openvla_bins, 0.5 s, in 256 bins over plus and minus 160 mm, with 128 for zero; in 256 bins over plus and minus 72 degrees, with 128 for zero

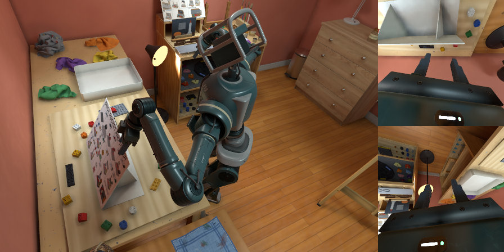R 53 -447 1513, -46 40 79, -57 55 -61, 50. L -251 74 907, -50 65 58, 12 71 -69, 50. Base. Camera 1037, 7 -70 -71

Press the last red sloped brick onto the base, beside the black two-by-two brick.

128 128 128 128 128 128 115 89 169 124 137 87 76 116 128 128 128
